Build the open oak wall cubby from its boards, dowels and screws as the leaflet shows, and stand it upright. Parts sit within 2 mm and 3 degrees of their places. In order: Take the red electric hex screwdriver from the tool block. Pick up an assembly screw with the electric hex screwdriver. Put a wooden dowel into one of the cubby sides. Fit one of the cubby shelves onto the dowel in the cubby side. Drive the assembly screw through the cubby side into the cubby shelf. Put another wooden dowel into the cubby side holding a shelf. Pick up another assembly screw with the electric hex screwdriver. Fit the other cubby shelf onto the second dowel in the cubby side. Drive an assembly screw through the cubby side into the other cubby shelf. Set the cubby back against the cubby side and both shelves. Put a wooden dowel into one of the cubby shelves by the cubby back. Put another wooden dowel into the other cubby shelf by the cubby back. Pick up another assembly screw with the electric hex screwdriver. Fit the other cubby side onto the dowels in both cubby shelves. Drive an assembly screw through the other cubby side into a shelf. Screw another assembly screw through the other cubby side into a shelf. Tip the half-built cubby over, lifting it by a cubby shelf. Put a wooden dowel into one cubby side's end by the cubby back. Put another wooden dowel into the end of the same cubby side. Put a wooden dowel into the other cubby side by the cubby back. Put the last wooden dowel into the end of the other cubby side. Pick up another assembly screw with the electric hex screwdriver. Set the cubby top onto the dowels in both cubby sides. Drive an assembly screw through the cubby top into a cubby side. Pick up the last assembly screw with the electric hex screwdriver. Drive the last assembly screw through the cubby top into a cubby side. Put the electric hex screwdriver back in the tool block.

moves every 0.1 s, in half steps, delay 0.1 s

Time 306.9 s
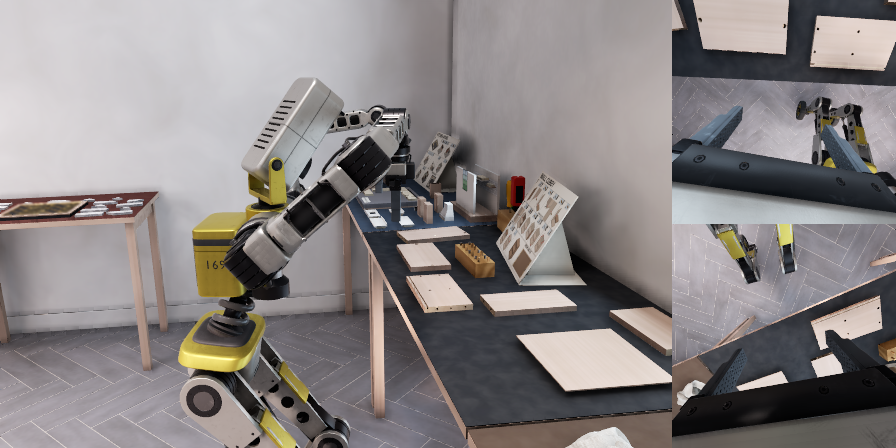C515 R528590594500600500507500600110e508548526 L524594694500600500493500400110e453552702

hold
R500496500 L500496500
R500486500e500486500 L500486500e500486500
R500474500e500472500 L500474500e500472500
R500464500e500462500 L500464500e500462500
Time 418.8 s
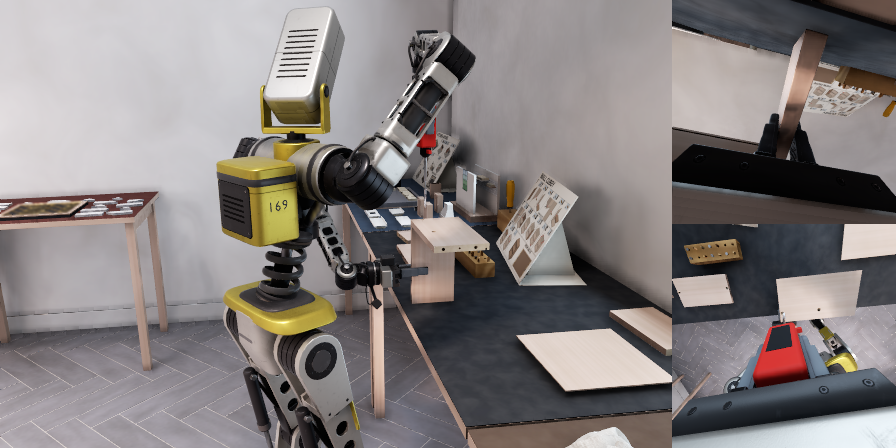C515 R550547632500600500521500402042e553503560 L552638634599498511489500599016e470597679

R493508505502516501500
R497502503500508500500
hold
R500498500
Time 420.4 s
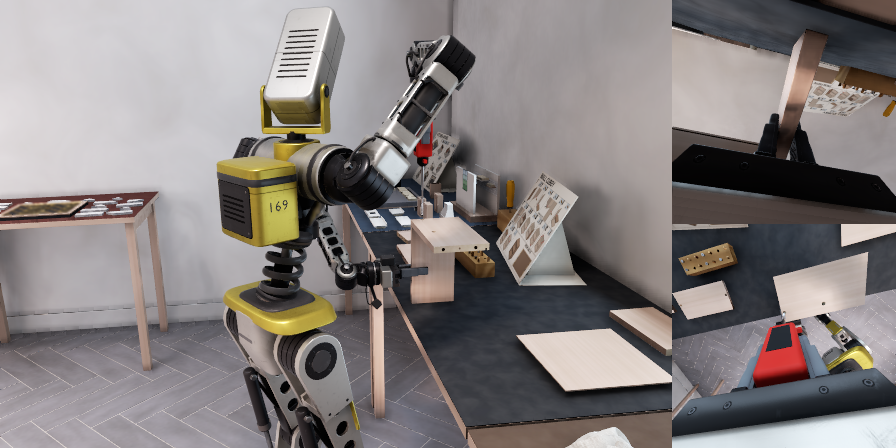C515 R549553633499600501511501401042e553503560 L552638633599497511489500599016e470597679

R500516500
R500510500
R500502500
hold
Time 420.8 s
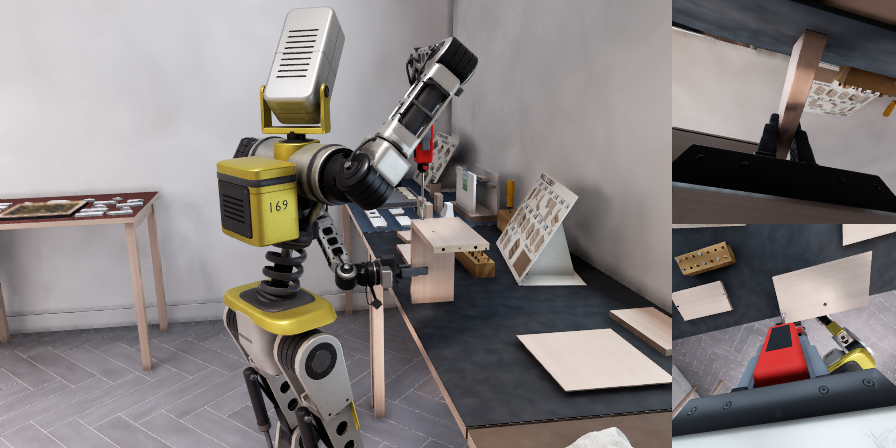C515 R549557632499600500511501401042e554504560 L552638634599497511489500599016e470597679

hold
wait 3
R500508500
R500518500
hold
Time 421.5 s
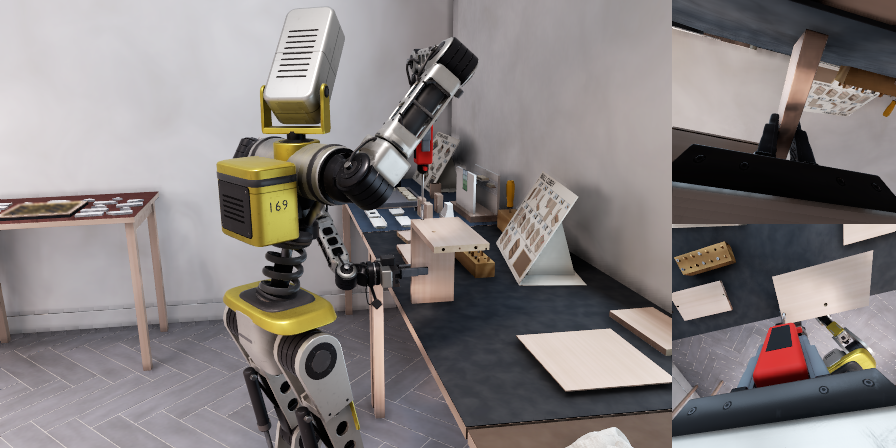C515 R549558632499600501511501401042e554504560 L552638634599497511489500599016e470597679

R500502500
hold
hold
hold
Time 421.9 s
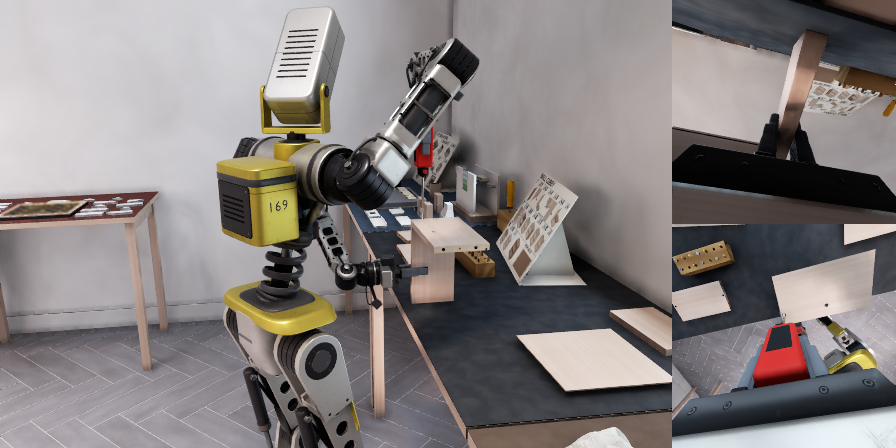C515 R549559632499600501511501401042e555505560 L552638634599497511489500599016e470597679

hold
hold
hold
hold
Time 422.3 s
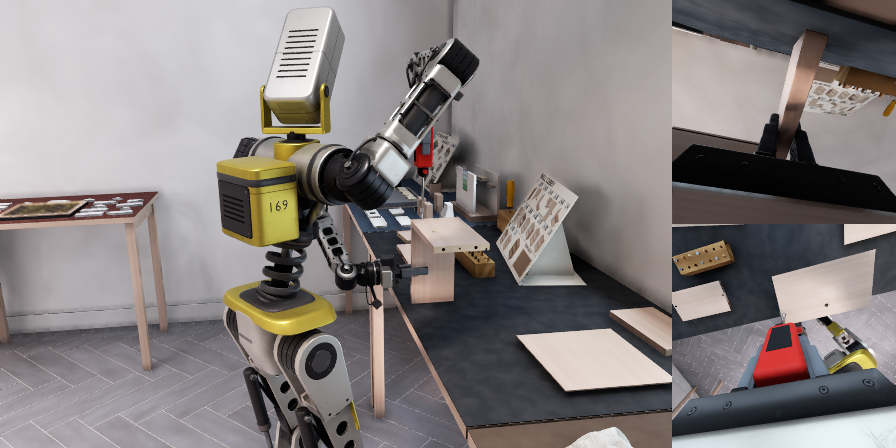C515 R549559632499600501511501401042e555505560 L552638634599497511489500599016e470597679

R498504499
R498510499
R500512500
R500516500
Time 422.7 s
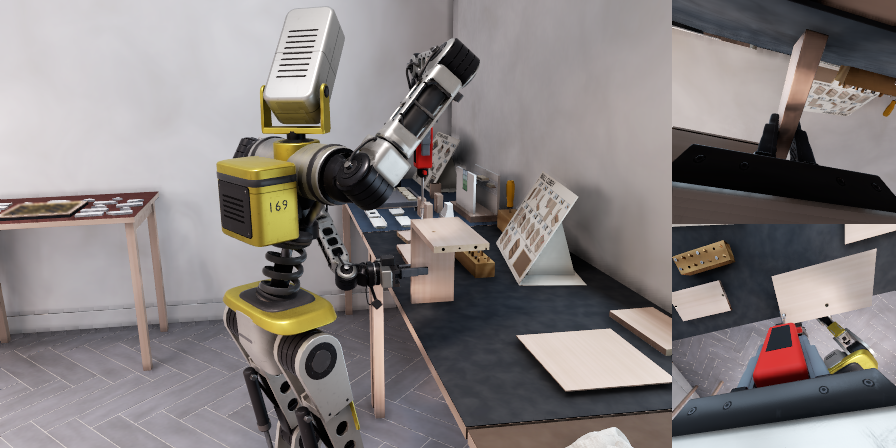C515 R549560632499600501511501401042e555505560 L552638634599497511489500599016e470598679

R503520500
R503522500
R501524498
hold
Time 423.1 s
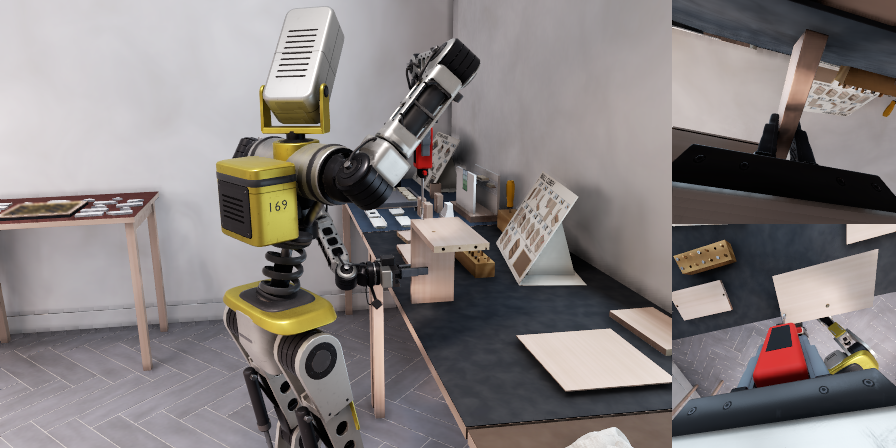C515 R549560632499600502512502401042e555505560 L552638634599497511489500599016e470597679

hold
hold
R502522501
hold
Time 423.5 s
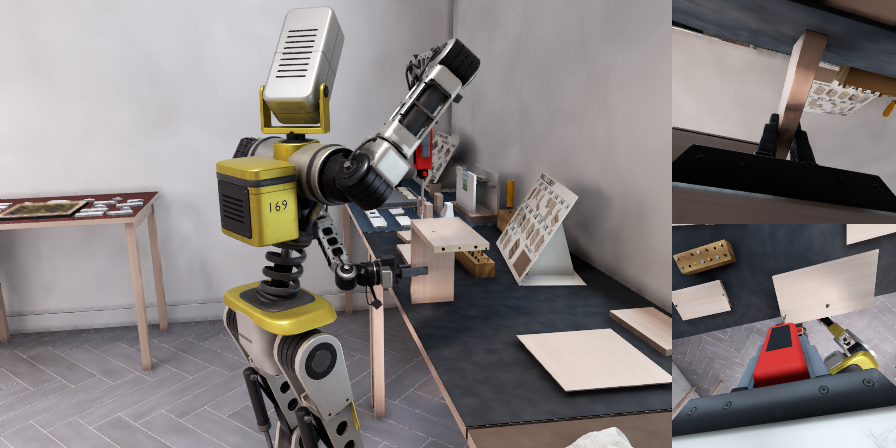C515 R549561632500600502512502401042e555505560 L552638634599497511489500599016e470597679

R503520500
R503520500
R503522500
hold
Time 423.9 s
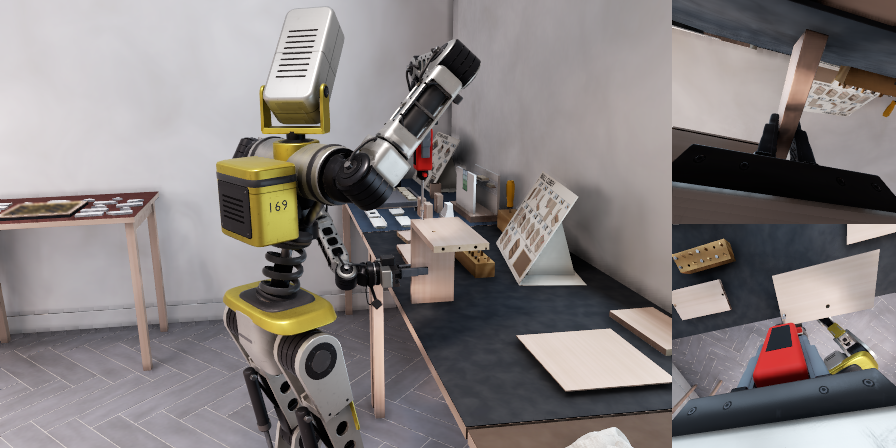C515 R549561632499600501513501401042e556506560 L552638634599497511489500599016e470597679

hold
R501522498
L498502499497500500500
hold
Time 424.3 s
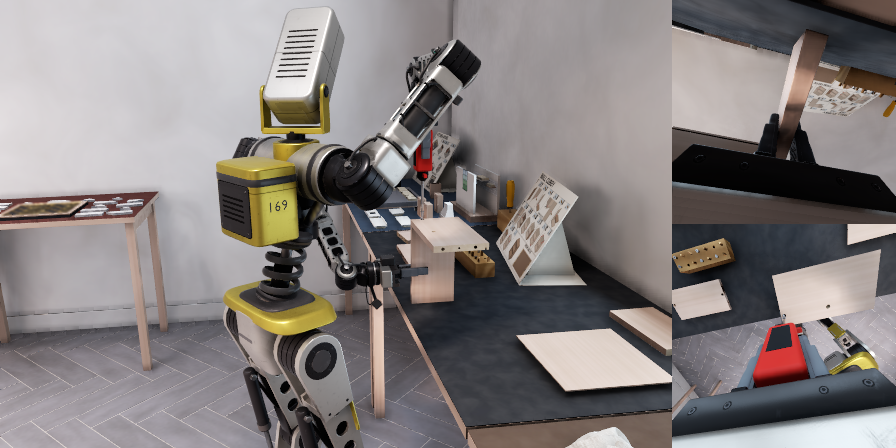C515 R549562632500600501513501401042e556506560 L552638634599497510490500599016e470597679

R502520501
R502520501
R503520500
R501520498
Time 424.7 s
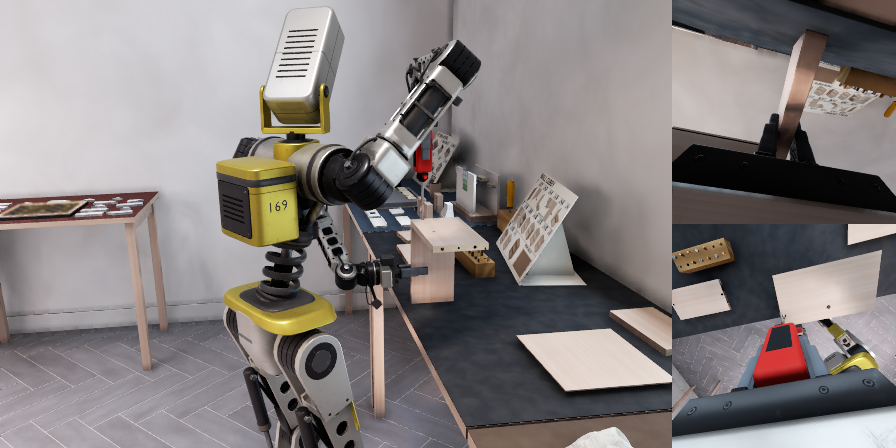C515 R549563632500600501513501401042e556506560 L552638634599497510490500600016e470597679

R501520498
R502520501
R502520501
R503520500
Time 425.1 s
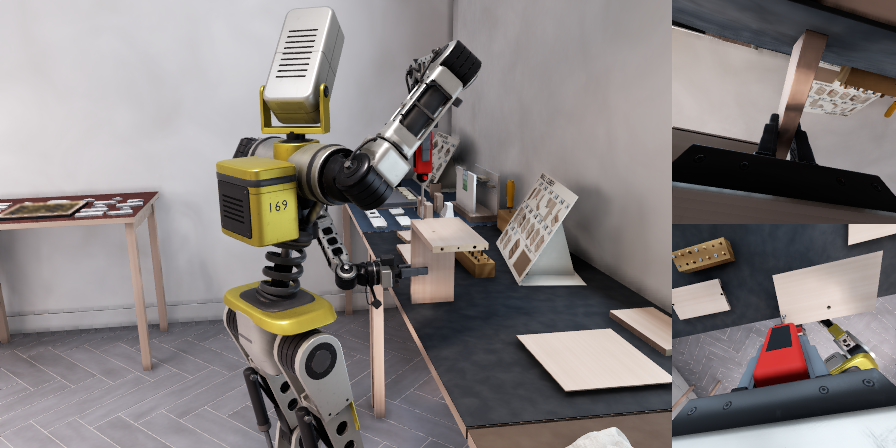C515 R549563632500600501513501401042e556506560 L552638634599497510490500600016e470597679

R501522498
hold
hold
R503522500
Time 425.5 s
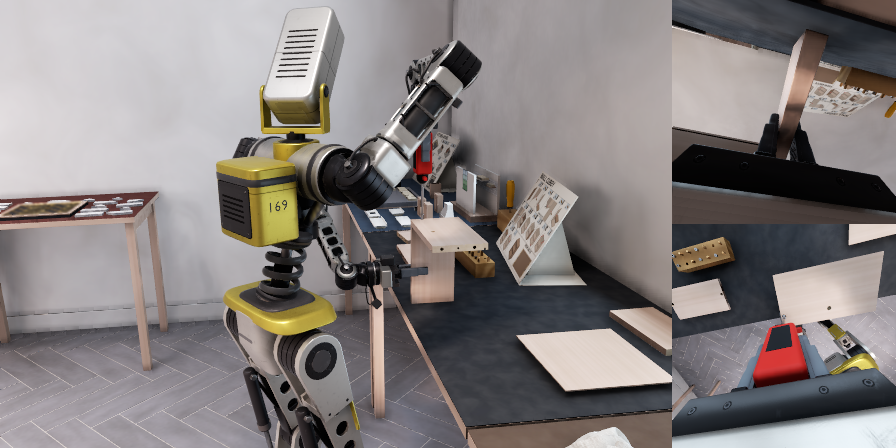C515 R549564632500600501514501401042e556506560 L552638633600497509491500600016e470597679

hold
hold
R503520500
R503520500
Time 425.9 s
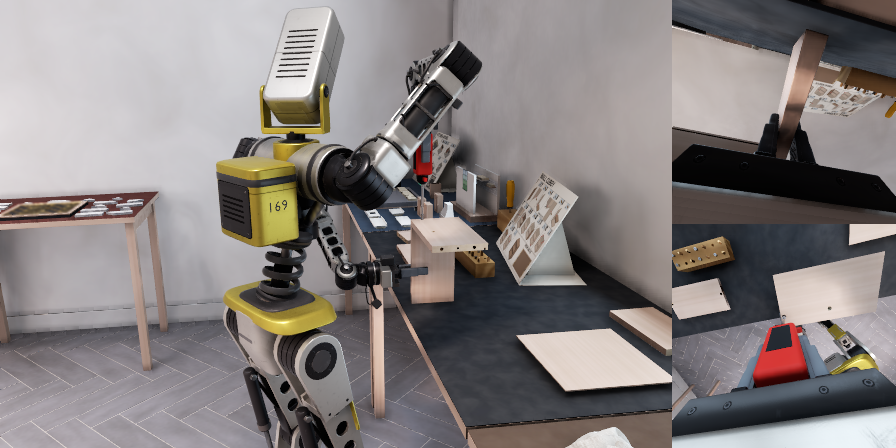C515 R549564632500600501514501401042e556506560 L552638633600497509491500600016e470597679

R503522500
hold
R501522498
R501524498
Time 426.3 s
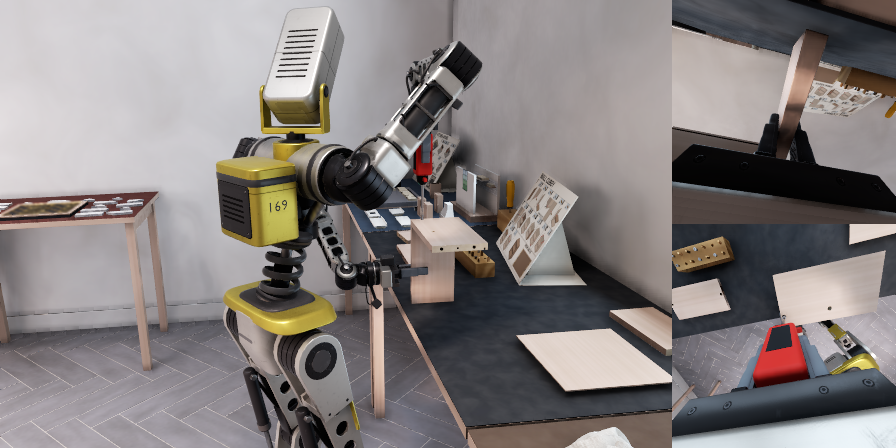C515 R549564632500600501514501401042e556506560 L552638633600497509491500600016e470597679

hold
hold
hold
hold
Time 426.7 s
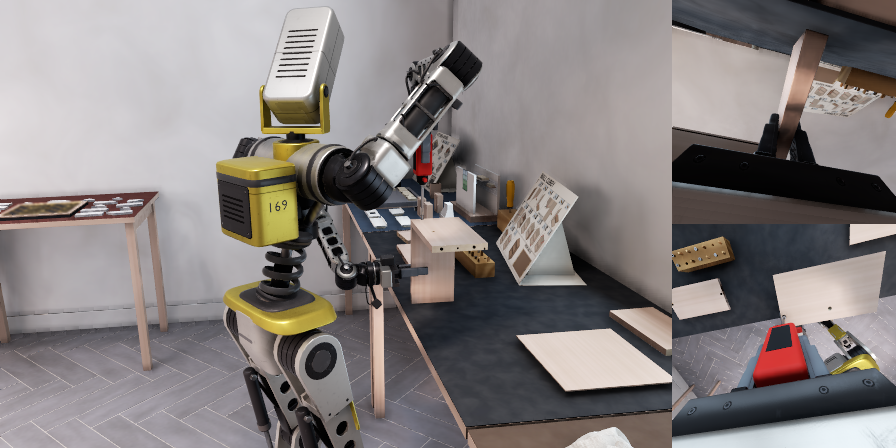C515 R549565632500600502514502401042e556506560 L552638633600497509491500600016e470597679

hold
R503524500
hold
hold
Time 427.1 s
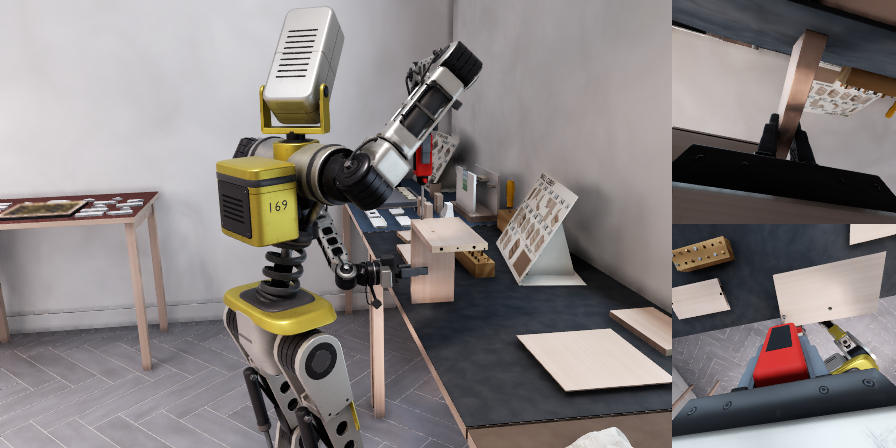C515 R549565632500600501514501401042e557506560 L552638633600497509491500600016e470597679

R503524500
hold
R503524500
hold
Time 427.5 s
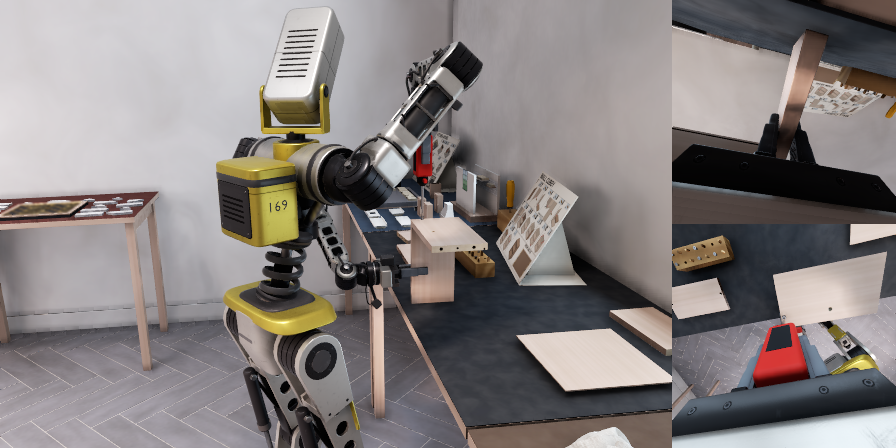C515 R549565632500600501514501401042e557507560 L552638633600497509491500600016e470597679

R503524500
hold
hold
R503524500
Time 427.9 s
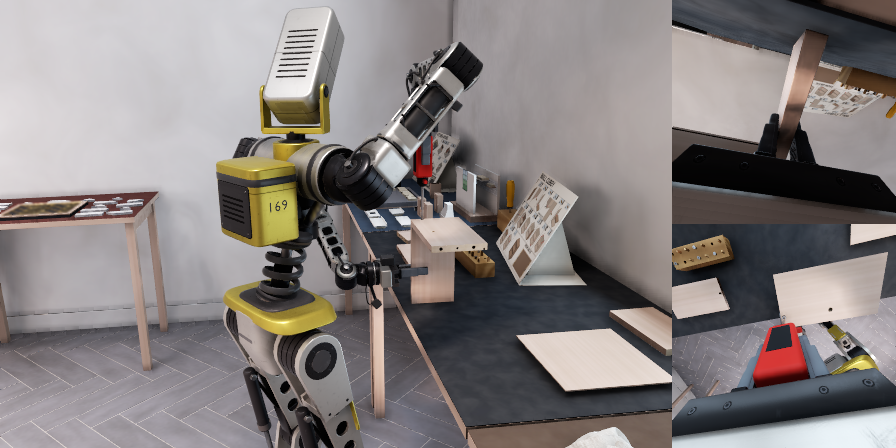C515 R549566632500600501515501401042e557507560 L552638633600497509491500600016e470597680

hold
hold
R503524500
hold
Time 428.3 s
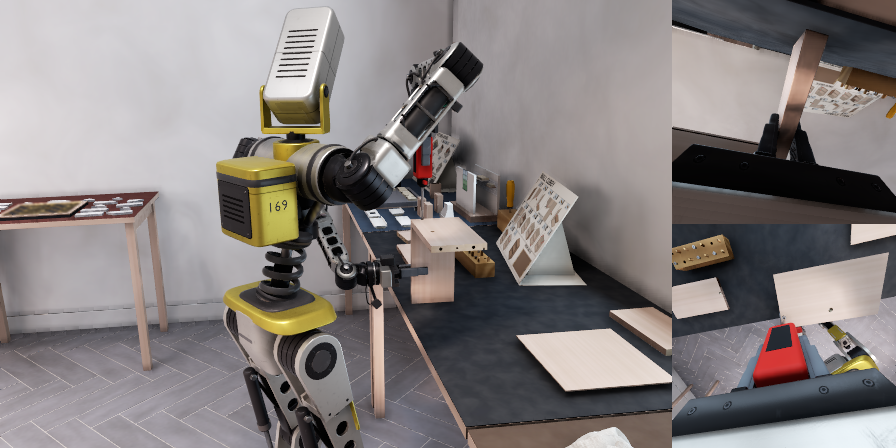C515 R549566632500600501515501401042e557507560 L552638633600497509491500600016e470597680

R501524498
hold
R503524500
hold
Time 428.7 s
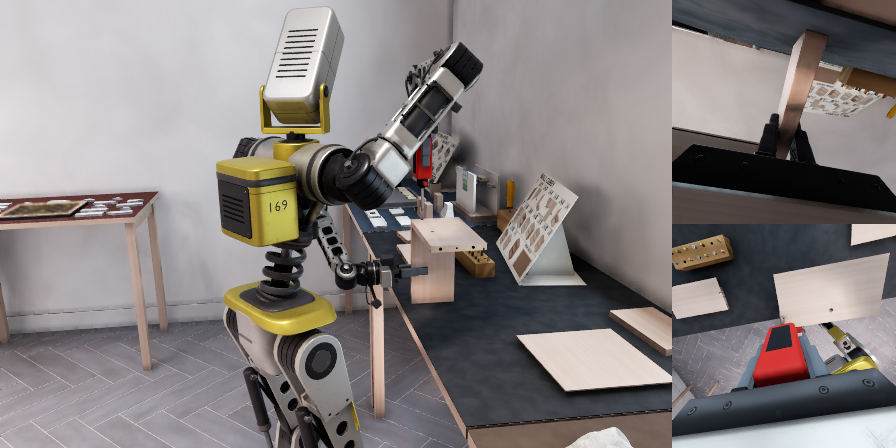C515 R549567632500600501515501401042e557507560 L552638633600497508492500600016e470597680

hold
R503522500499510502500
R503524500
hold
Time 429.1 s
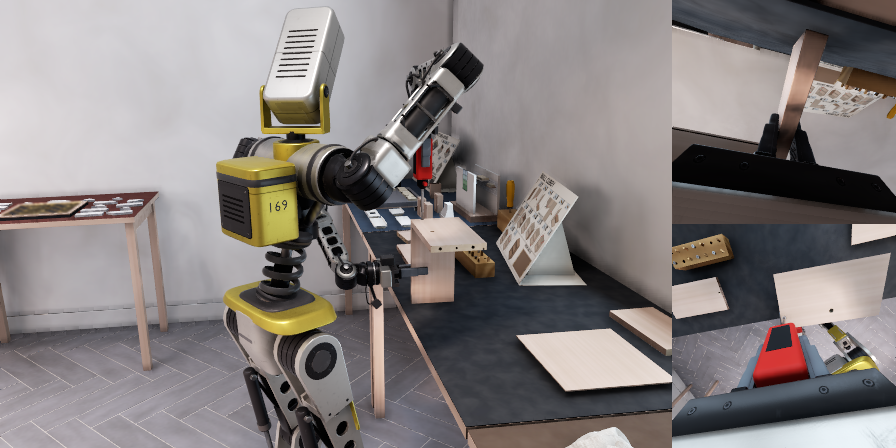C515 R549567632500600501515501401042e557507560 L552638633600497508492500600016e470597680

hold
hold
hold
hold
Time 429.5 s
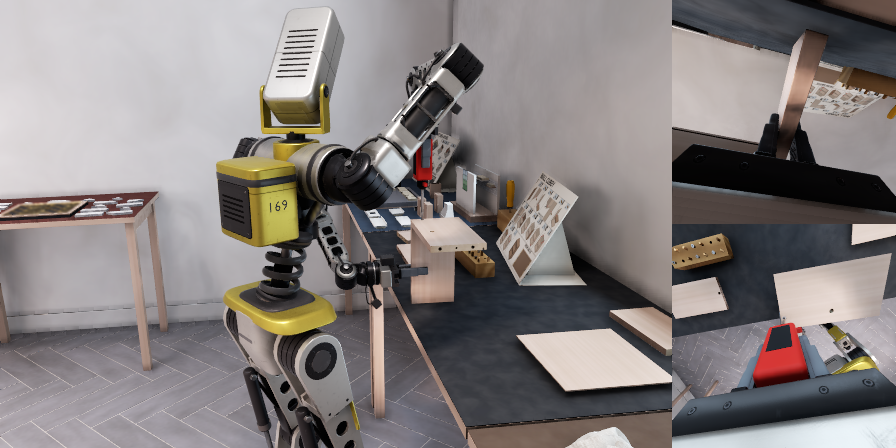C515 R549568632500600501516501401042e557507560 L552638633600497508492500600016e470597680

hold
R500494500500506500500
R503468497500502500500
R518448482
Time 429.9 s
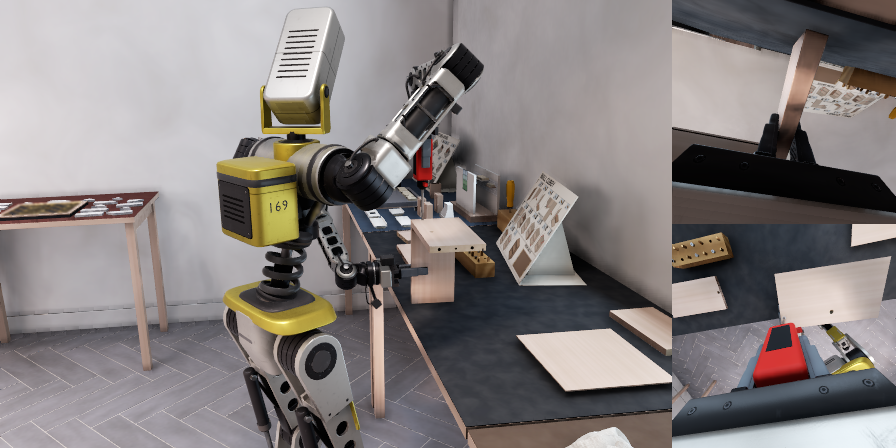C515 R549567632500600500517500401042e557507560 L552638633600497508492500600016e470597680

R540438460
R558464442
R573480431
R577486426
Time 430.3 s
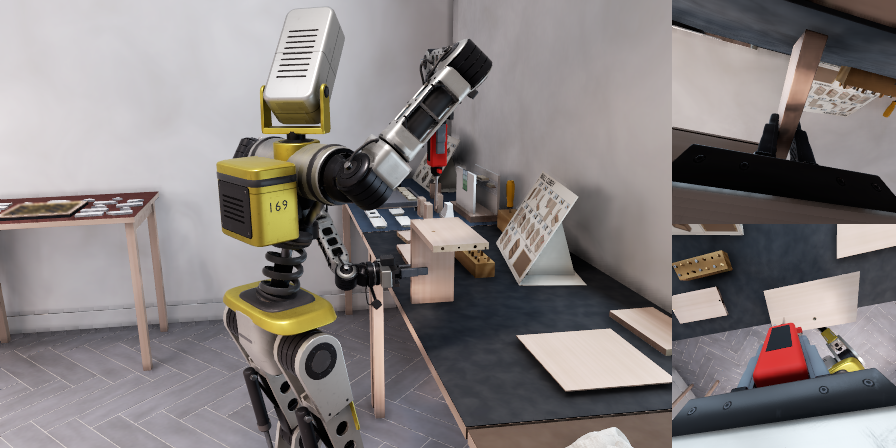C515 R559557623500600501515501401042e559506552 L552638633599497510490500599016e470598679

R575486425
R574486426e515512436
R574484429e511512441
R573484431e512514447
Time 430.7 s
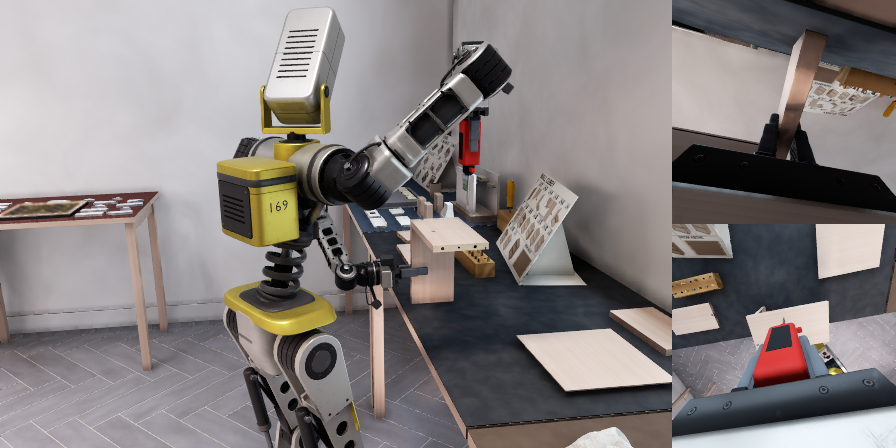C515 R576554606500600501515501401042e564509536 L552638633599497510490500599016e470598679

R567486434e509516455
R552488449e505512467
R534492466
R516494485
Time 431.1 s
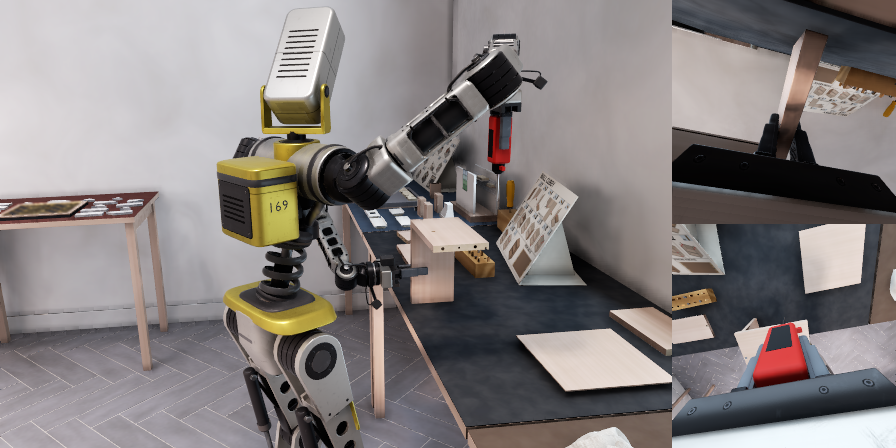C515 R589552593499600501515501401042e566512526 L552638633599497510490500599016e470598679

hold
hold
hold
hold
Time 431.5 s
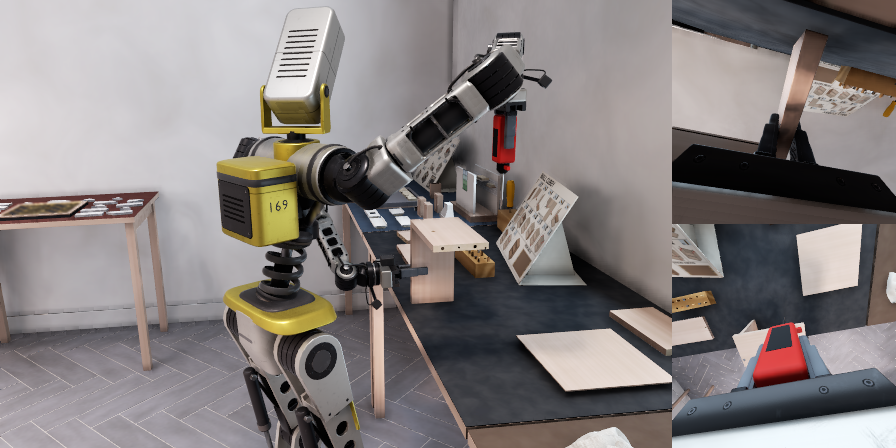C515 R590551592500600501515501401042e567512525 L552638633599497510490500599016e470598679

R500500500
hold
L500494500496500502500
L500482500492500501500
L500474500483498501500
L503472500473496498500
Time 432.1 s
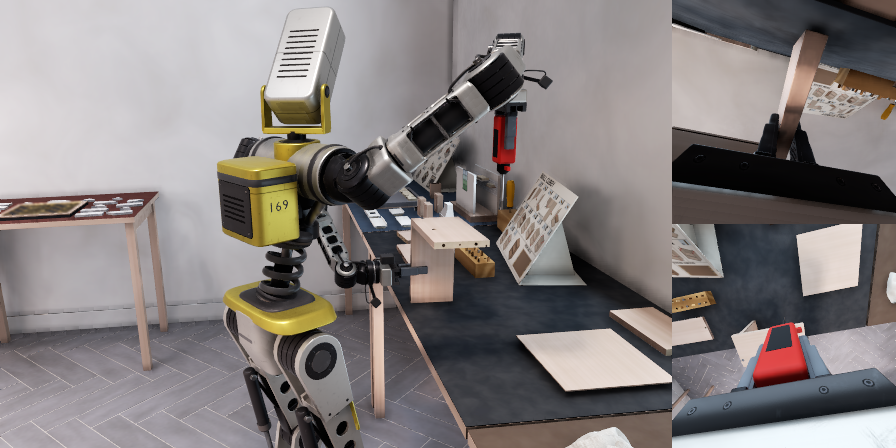C515 R590552592500600501515501401042e567513525 L552637633599500511489503599016e469597680

L503480503466496497500
L502486501464496498500
L503488500464496498500
L503488500463498497500
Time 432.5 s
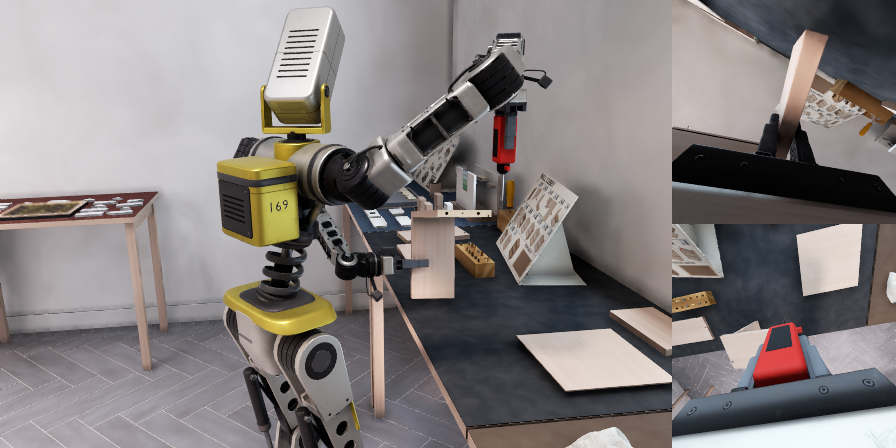C515 R590552592500600501515501401042e567513525 L552634634599504514485528595016e467597681

L502490501463498497500e495498503
L502492501464496498500
L503492500464496498500
L504492498466496497500
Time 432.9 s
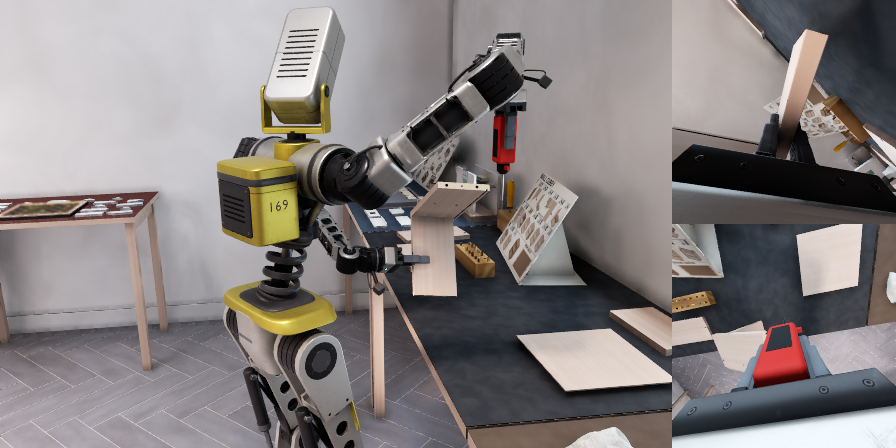C515 R590552592500600501515501401042e567513525 L553633634598509515482554582016e466597682

L506492500467496495500
L504492501466496497500
L503492500466496497500
L504492501467496495500
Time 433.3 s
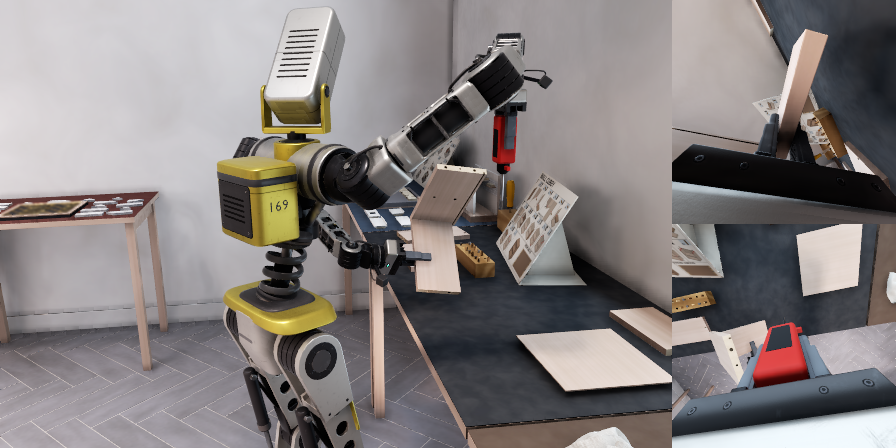C515 R590552592500600501515501401042e567513525 L554632634598514516479575563016e463598682

L506492500467496495500
L506492500467496495500
L506490500467496495500
L506490500467496495500
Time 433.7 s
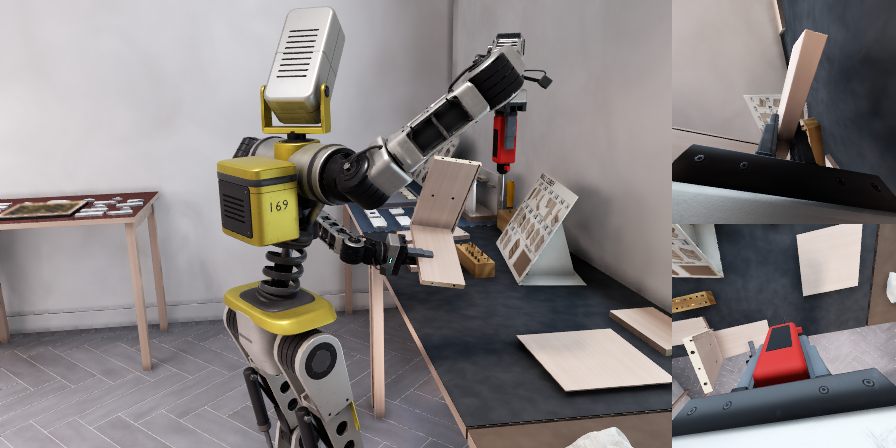C515 R590552592500600501515501401042e567513525 L556631634597517515478589539016e461600681

L506492500468496494500e497502500
L506492500468494494500e497504500
L506490500468496494500
L506490500471496494500
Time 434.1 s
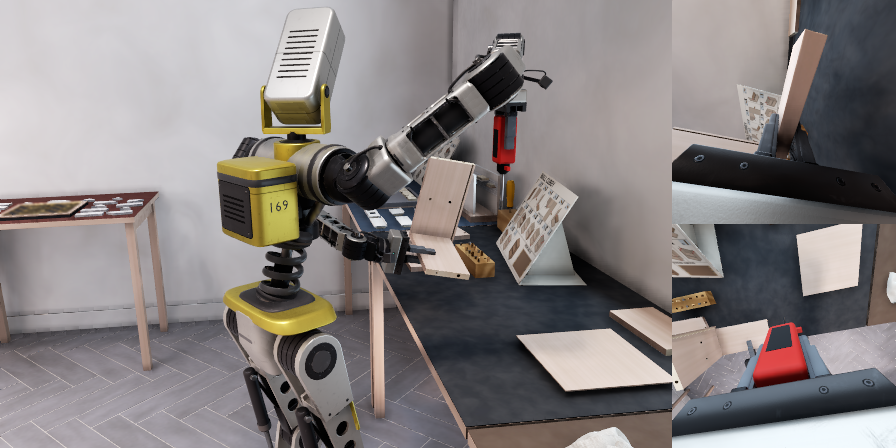C515 R590552592500600501515501401042e567513525 L557630634597520513479597511016e460601681

L506490500471496494500
L506490500468496494500
L506488500470494492500
L506490500470494492500
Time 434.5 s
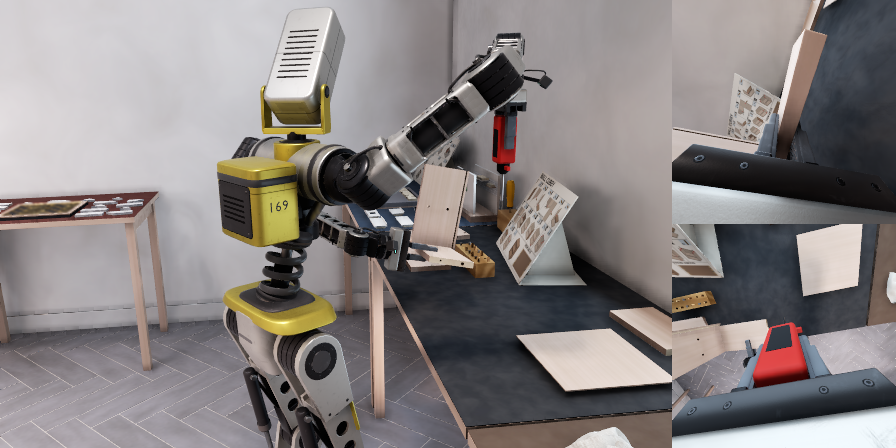C515 R590552592500600501515501401042e567513525 L559628634597521511482597483016e458602681

L506490500470496492500
L504490501470496492500
L506488500471496491500
L506488500471496491500e495508493
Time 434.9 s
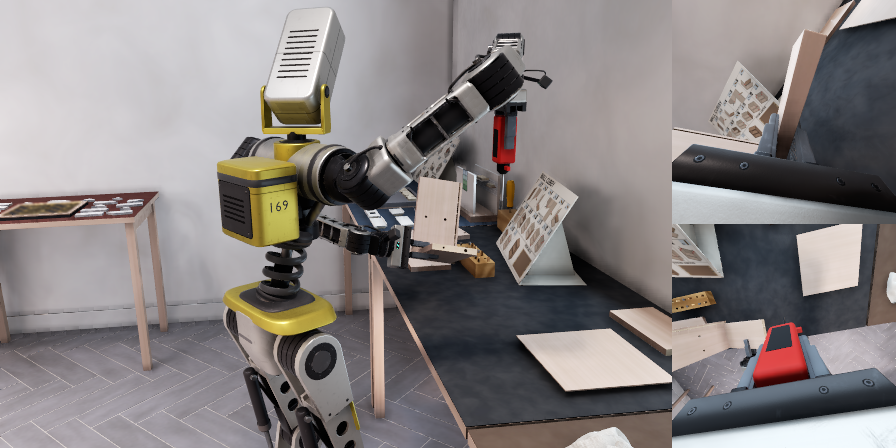C515 R590552592500600501515501401042e567513525 L560627634598520509486589456016e455605679

L506488500471494491500
L506488500471494491500
L506488500469496490500
L504486501469496490500
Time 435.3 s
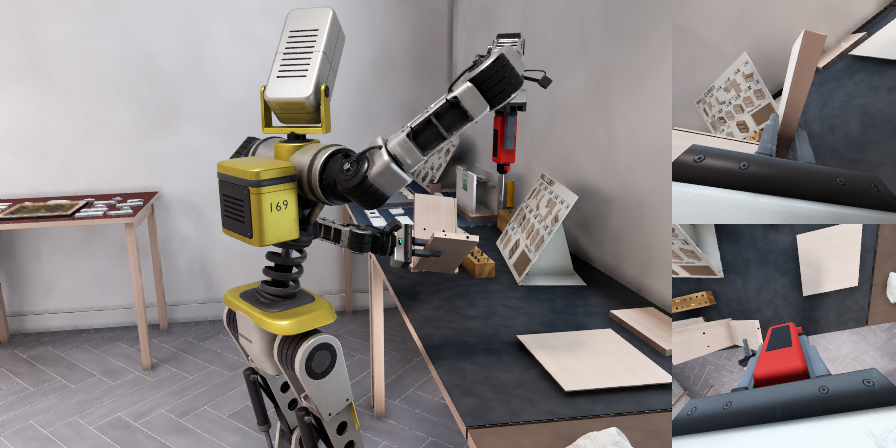C515 R590552592500600501515501401042e567513525 L562625634598517508493574433016e454608677

L503488500471496491500
L503488500471496491500
L503490500469494490500
L503492500469494490500
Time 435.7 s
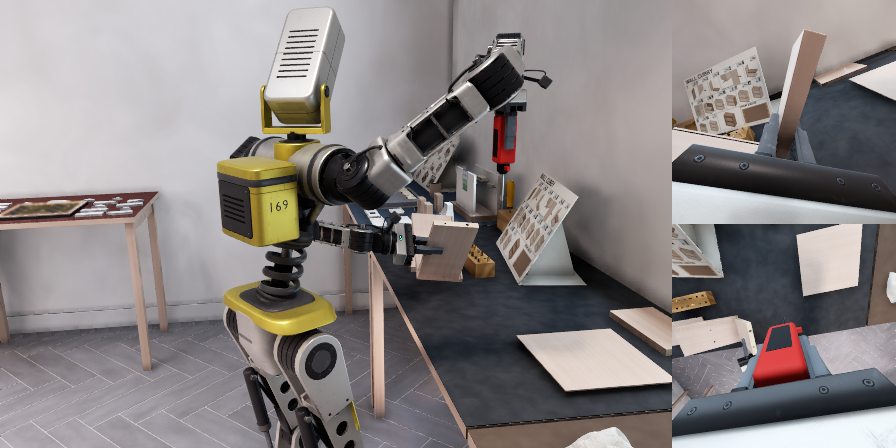C515 R590552592500600501515501401042e567513525 L563623634599513508499553415016e451611674

L503496500469494490500e492516482
L503496500471496488500
L503500500471496488500
L500504500471494488500
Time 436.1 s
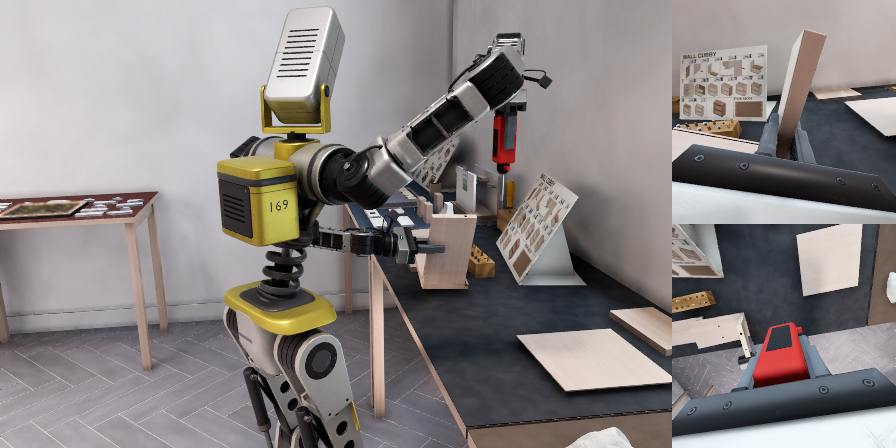C515 R590552592500600501515501401042e567512525 L564623634599508508506528404016e449616670

L499506502472494489500
L499506502474496491500
L500510500481498491500
L498518499494498495500
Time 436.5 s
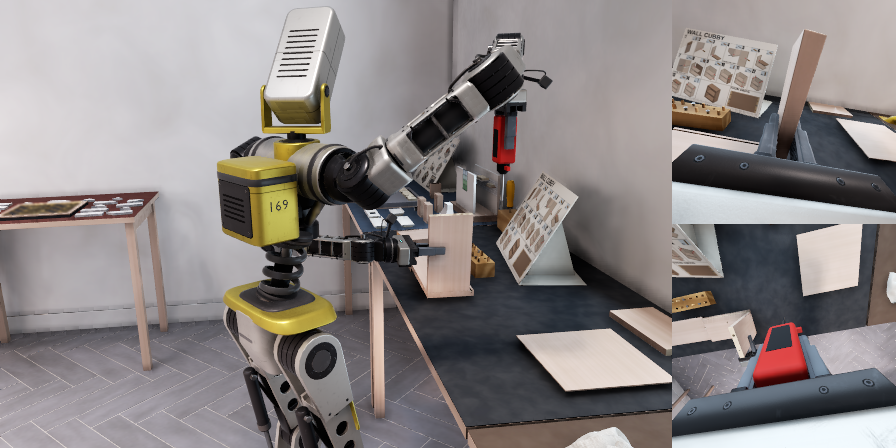C515 R590552592500600501515501401042e567513525 L564625635599504510510503401016e445621663

L498516499
L498506499503500500500
hold
hold
L500498500504500498500
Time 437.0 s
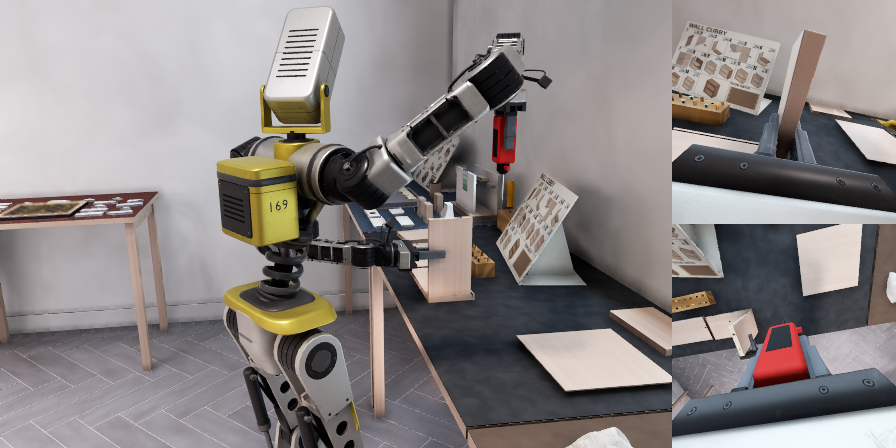C515 R590552592500600501515501401042e567512525 L564628635599503511511501401016e444622660

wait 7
L500498500504500498528
L500500500500500500500
hold
hold
